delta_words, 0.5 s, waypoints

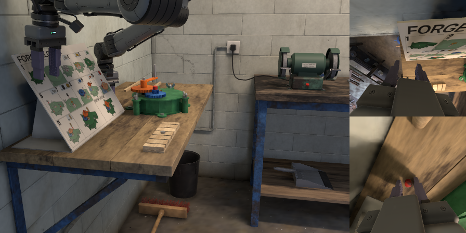R -289 350 1413, 0 100 1, 84 0 55, 33. L -339 147 895, -11 99 6, 43 0 90, 44. Base. Camera 1217, 0 29 96, 100 0 0

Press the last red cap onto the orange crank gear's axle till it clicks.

R up 1 close 33
